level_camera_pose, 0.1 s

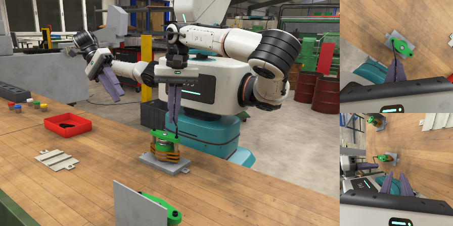R -177 245 917, 56 71 -44, -55 71 44, 26. L 17 283 797, -4 100 1, -99 -4 -13, 4. Base. Camera 418, 1 32 95, 100 -2 0
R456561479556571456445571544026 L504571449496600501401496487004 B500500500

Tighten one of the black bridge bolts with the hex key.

R456561479556571456444571544026 L510572449499600500400499503000
